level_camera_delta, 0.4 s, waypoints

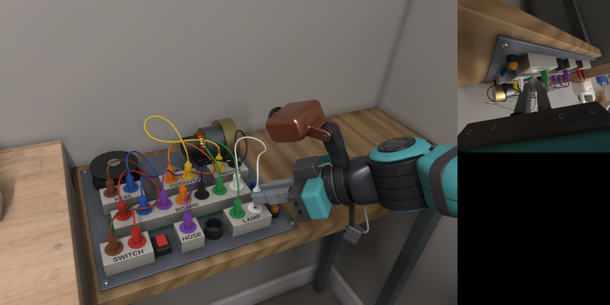R 75 400 455, -79 51 35, -41 0 -91, 13. Camera 461, 3 57 82, 100 -5 0

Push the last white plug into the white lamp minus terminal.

R500508499500500499487
